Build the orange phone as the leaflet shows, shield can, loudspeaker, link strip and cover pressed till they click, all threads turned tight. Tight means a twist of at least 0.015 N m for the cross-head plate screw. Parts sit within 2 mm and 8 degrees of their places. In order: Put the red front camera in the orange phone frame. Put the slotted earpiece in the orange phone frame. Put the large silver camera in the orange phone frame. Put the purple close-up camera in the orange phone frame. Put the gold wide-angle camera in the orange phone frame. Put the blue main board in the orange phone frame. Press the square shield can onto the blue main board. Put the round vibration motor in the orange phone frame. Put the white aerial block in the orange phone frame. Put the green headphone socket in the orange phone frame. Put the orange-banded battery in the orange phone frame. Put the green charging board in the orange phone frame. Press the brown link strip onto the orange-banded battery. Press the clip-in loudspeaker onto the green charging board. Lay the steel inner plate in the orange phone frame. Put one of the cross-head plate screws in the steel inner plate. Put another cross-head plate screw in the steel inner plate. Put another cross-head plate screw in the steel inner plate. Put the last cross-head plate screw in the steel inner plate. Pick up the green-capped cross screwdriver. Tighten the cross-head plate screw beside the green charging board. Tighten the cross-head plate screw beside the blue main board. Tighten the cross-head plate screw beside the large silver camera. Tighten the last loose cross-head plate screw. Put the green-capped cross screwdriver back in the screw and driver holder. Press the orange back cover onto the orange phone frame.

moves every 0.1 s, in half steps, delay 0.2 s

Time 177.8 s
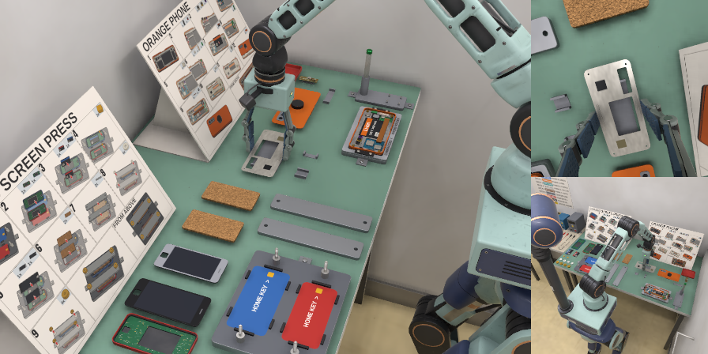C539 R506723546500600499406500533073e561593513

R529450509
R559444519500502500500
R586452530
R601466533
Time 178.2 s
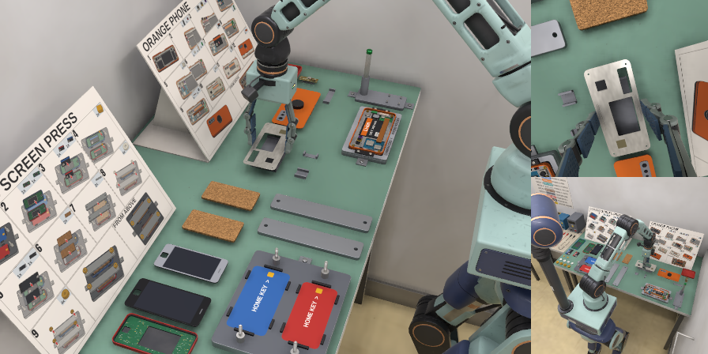C539 R508717547499600500406500533073e565589511

R609480536
R615490538
R615498538
R613506538
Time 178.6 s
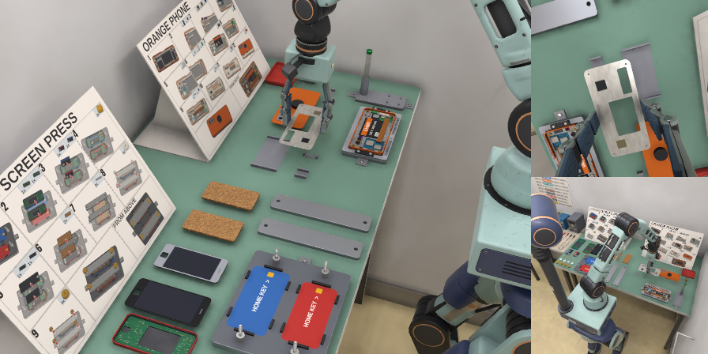C539 R529709554499600500406499534073e579578511

R611516536e552492525
R605524536
R580532527500502500500
R553538517
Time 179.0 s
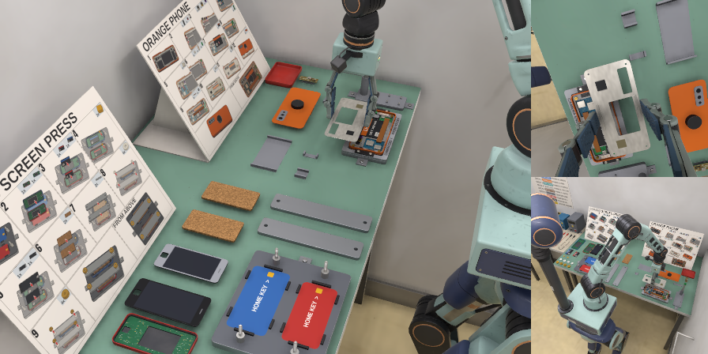C539 R555710562499600500406499534073e591575515

R527534508
R508524503
R500512500
R500504500
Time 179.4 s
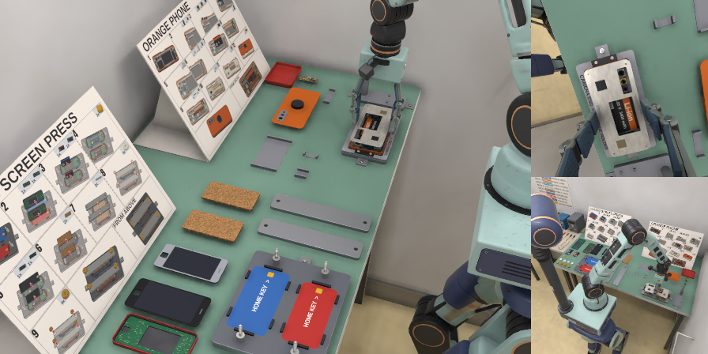C539 R567717567499600500406499534073e595577521

hold
hold
R498500500500498500500
R500502498
